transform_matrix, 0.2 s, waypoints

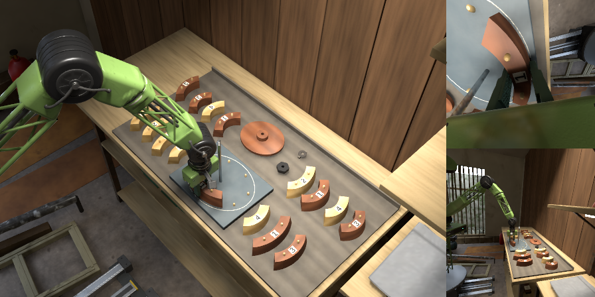R 879 27 55, 0 0 -100, -93 -38 0, 33. Base. Camera 651 -874 1372, 20 61 -77, 94 -34 -2
matrix: 0.380 -0.925 0.004 0.879 -0.925 -0.380 0.001 0.027 0.001 -0.004 -1.000 0.055; gripper: 0.033
base: 0.000 0.000 0.000

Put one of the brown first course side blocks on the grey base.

matrix: 0.380 -0.925 0.005 0.879 -0.925 -0.380 0.001 0.027 0.001 -0.005 -1.000 0.050; gripper: 0.020
